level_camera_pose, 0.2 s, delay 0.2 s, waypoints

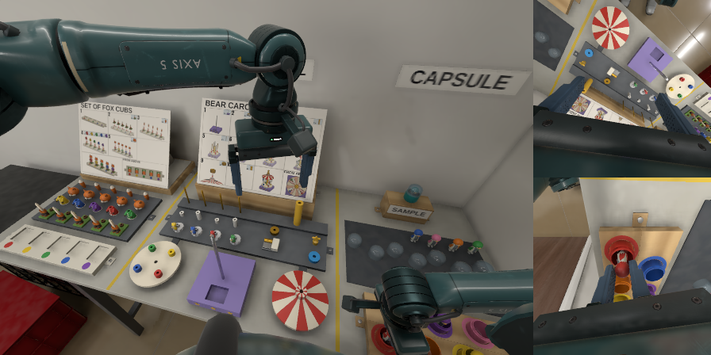R 271 558 148, 26 97 0, -1 0 100, 22. L 9 268 303, 0 100 0, -98 0 -17, 110. Base. Head -10 40. Camera 629, 0 64 77, 100 0 0
R568640287526597500499500600022 L502567326500600500402500483110 B500500500 E500500

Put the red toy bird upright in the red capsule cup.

R568644287526597501501499600017 B499500500 E499500
